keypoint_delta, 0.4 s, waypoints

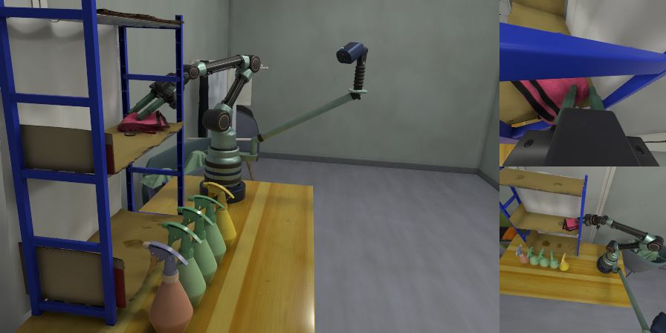R -318 217 1165, -55 49 -67, -83 -26 49, 24. Camera 570, 1 30 96, 100 -4 0

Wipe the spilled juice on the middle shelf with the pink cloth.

R503496512495507509503509505
